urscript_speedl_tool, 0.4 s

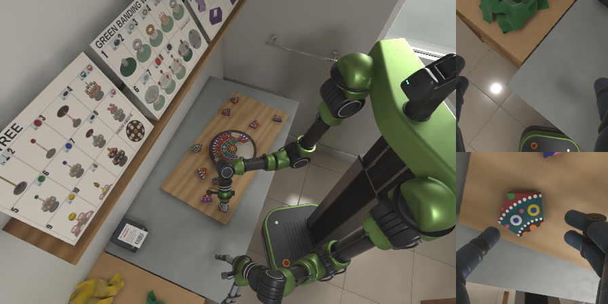R -9 1296 489, 0 100 2, -1 -2 100, 66, tips 0 -42 146, 12 41 147, -12 41 147. L -14 1042 113, -56 82 -13, -22 0 98, 126, tips 0 75 145, 12 -74 147, -12 -74 147. Base. Camera 1357, 0 86 51, 100 0 0

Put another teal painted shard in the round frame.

speedl(in_tool([0.001, -0.018, 0.004, 0.00, 0.01, -0.04]), a=5) # right
rq_move(120) # right
set_thumb([0.000, 0.000, 0.000]) # right
set_index([0.000, 0.000, 0.000]) # right
set_middle([0.000, 0.000, 0.000]) # right
speedl(in_tool([0.000, 0.000, 0.000, 0.00, 0.00, 0.00]), a=5) # left
rq_move(0) # left
set_thumb([0.000, 0.000, 0.000]) # left
set_index([0.000, 0.000, 0.000]) # left
set_middle([0.000, 0.000, 0.000]) # left
set_base([0.000, 0.000, 0.000])
